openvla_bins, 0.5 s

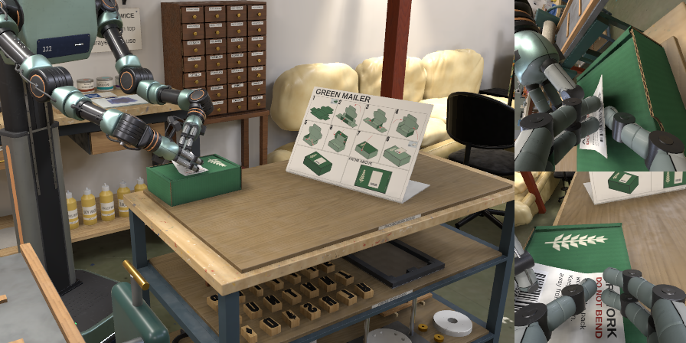R -181 -22 1636, 68 38 63, 57 26 -78, 4, tips 0 -12 145, 12 11 146, -12 8 145. L -225 -53 1696, -17 74 -65, -22 62 76, 0, tips 0 9 146, 12 -8 147, -12 -8 146. Base. Camera 636, 0 -94 -33

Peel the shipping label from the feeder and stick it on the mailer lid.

128 128 128 128 128 128 21 128 128 128 128 128 128 128 131 129 128 128 128 128 128 128 54 128 140 127 128 120 128 128 121 128 128 128 128
